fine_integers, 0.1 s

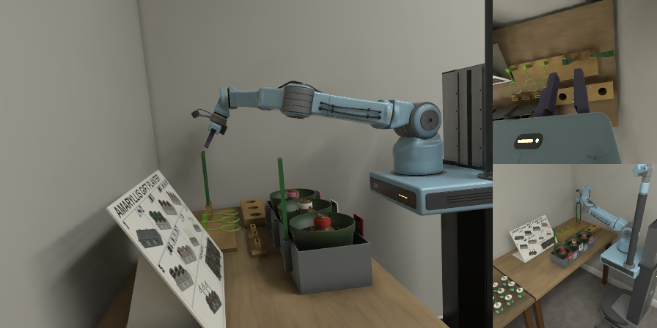R 764 -224 301, 51 -2 -86, 1 -100 3, 25. Base. Camera 684 1058 369, -5 -99 -12, -99 6 -9
76375,-22386,30142,30065,263,8236,2487,0,0,0

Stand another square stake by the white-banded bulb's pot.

77272,-21876,27745,30019,156,8115,2487,-1,17,0
